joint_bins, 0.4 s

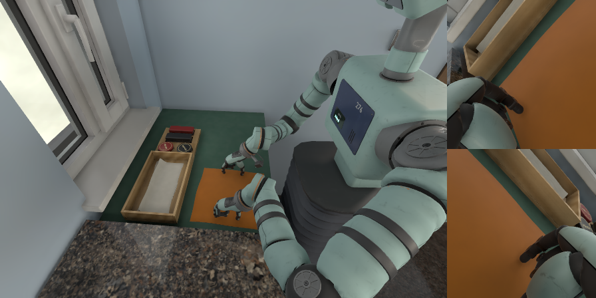R joints 19 17 -43 117 32 -116 94, 391 -79 16, -2 0 -100, 99 -12 -2, 40, tips 13 3 105, 12 75 105, 6 36 62. L joints 59 50 -85 119 46 -85 115, 412 119 17, -1 0 -100, -99 11 1, 40, tips 12 -3 104, 12 -75 105, 6 -37 62. Torso joints 312. Base. Camera 409 506 663, 3 -75 -66, -100 -3 0

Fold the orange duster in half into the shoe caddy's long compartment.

129 131 125 122 125 137 128 125 128 128 128 128 128 128 128 128 128 125 125 126 122 123 133 126 125 128 128 128 128 128 128 128 128 128 128 128 128 128
